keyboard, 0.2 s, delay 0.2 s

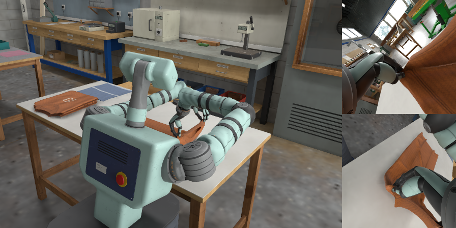R 54 643 1221, 26 94 -21, -72 34 60, 0, tips 15 35 103, 18 46 105, 7 45 105. L 185 644 1401, 28 94 -19, -78 34 52, 0, tips 14 -37 102, 17 -48 105, 4 -49 105. Base. Camera 1575, 1 40 92, 100 -3 0

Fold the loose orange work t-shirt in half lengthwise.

R> d3 s3 L> d4 f1 s3 B 0 5 0.0
